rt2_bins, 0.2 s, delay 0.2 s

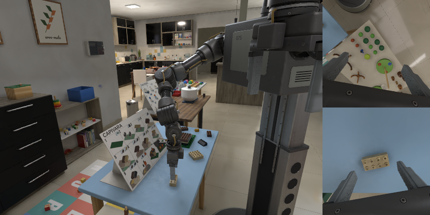R 442 -48 64, 0 0 -100, -45 -89 0, 83. L 411 418 537, 0 0 -100, 0 100 0, 110. Base. Camera 690 667 619, -25 -92 -30, -96 27 -3

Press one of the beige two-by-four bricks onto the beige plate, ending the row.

0 128 128 113 128 128 128 62 128 128 128 128 128 128 0 128 128 128
